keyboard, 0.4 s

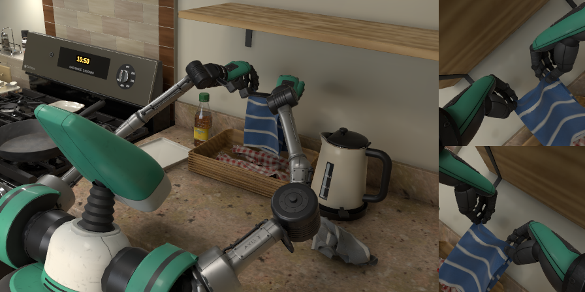R 208 446 1314, 14 72 68, 21 -69 69, 0, tips 22 43 123, 25 58 126, 4 56 124, -12 51 121, -27 54 109. L 118 435 1374, 45 74 49, -58 67 -47, 0, tips 15 -44 123, 22 -57 125, 4 -56 125, -13 -51 121, -27 -53 109. Base. Camera 1638, 2 42 91, 100 -4 0

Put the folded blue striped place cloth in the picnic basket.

R> d23 f10 w21 i4 l3 middle 0 -1 -1 L> d23 f10 w20 i4 l3 thumb -1 10 4 index 0 -5 2 middle 0 -3 1
